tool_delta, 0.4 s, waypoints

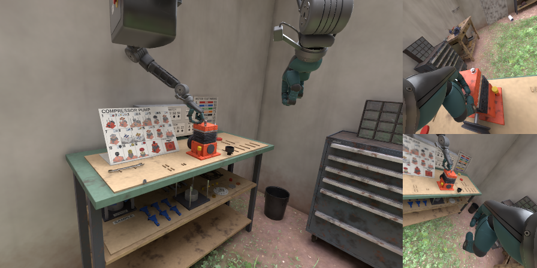R 237 43 539, 0 100 0, 19 0 98, 7, tips 17 31 106, 18 62 107, 7 44 74, -10 40 66. L -18 228 1155, -1 100 -1, -97 -1 25, 1, tips 19 -35 106, 19 -58 108, 7 -45 63, -10 -43 56. Base. Camera 425, 2 24 97, 100 -6 0

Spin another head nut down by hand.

R500501500500500500499t500500500i500500500m500500499r500500500 L496499500499500547499t499495498i501506497m500500500r500500500
